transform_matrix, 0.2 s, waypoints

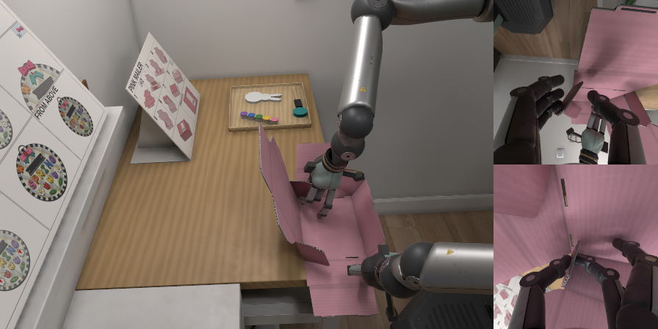R 565 -80 48, 30 -35 -89, 4 94 -35, 0, tips 0 -14 143, 23 63 145, 0 2 142, -23 21 147. L 458 182 39, 0 -70 -72, 100 -1 1, 36, tips 0 28 145, 23 -26 147, 0 -26 146, -23 -28 146. Base. Camera 700 901 890, 2 -80 -60, -100 1 -6
right matrix: -0.953 0.035 0.300 0.565 -0.074 0.936 -0.345 -0.080 -0.293 -0.351 -0.889 0.048; gripper: 0.000; thumb: 0.000 -0.014 0.143; index: 0.023 0.063 0.145; middle: 0.000 0.002 0.142; ring: -0.023 0.021 0.147
left matrix: 0.010 1.000 -0.003 0.458 0.716 -0.010 -0.698 0.182 -0.698 0.005 -0.716 0.039; gripper: 0.036; thumb: 0.000 0.028 0.145; index: 0.023 -0.026 0.147; middle: 0.000 -0.026 0.146; ring: -0.023 -0.028 0.146
base: 0.000 0.000 0.000

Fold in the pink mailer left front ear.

right matrix: -0.950 0.051 0.309 0.565 -0.081 0.913 -0.400 -0.087 -0.303 -0.405 -0.863 0.033; thumb: 0.000 0.009 0.129; index: 0.023 0.062 0.148; middle: 0.000 -0.021 0.128
left matrix: 0.000 1.000 0.000 0.476 0.718 0.000 -0.696 0.164 -0.696 0.000 -0.718 0.047; thumb: 0.000 0.027 0.144; index: 0.023 -0.025 0.146; ring: -0.023 -0.026 0.146
